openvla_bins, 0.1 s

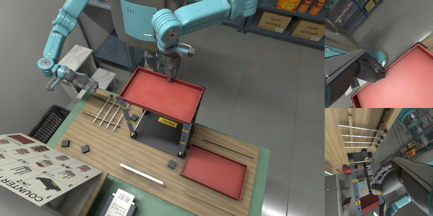R -321 -88 887, 73 50 -47, 60 -14 79, 16, tips 15 31 124, 24 62 125, 7 62 125. L 30 -114 732, -16 81 56, -33 49 -80, 0, tips 16 -39 124, 23 -53 125, 7 -55 125. Base. Camera 1785, -1 -51 -86

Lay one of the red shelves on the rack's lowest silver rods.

128 128 128 128 128 128 44 128 128 128 128 128 128 128 128 128 128 130 131 128 128 128 0 128 128 128 128 128 128 128 128 128 128 128 128
